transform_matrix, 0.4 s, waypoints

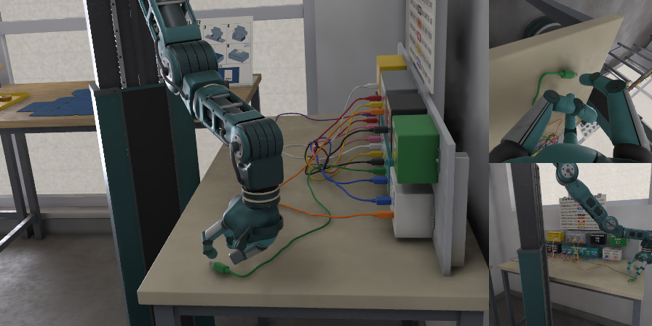R 460 23 44, -59 -27 -76, -69 -32 65, 37, tips 0 30 106, 22 13 153, -22 13 152. Base. Camera 1416 -243 554, -90 29 -33, 33 94 -7
matrix: 0.418 -0.692 -0.589 0.460 -0.909 -0.321 -0.268 0.023 -0.004 0.647 -0.763 0.044; gripper: 0.037; thumb: 0.000 0.030 0.106; index: 0.022 0.013 0.153; middle: -0.022 0.013 0.152
base: 0.000 0.000 0.000

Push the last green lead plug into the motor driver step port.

matrix: 0.396 -0.708 -0.584 0.457 -0.918 -0.307 -0.251 0.020 -0.001 0.636 -0.772 0.010; index: 0.023 0.013 0.152; middle: -0.022 0.013 0.153
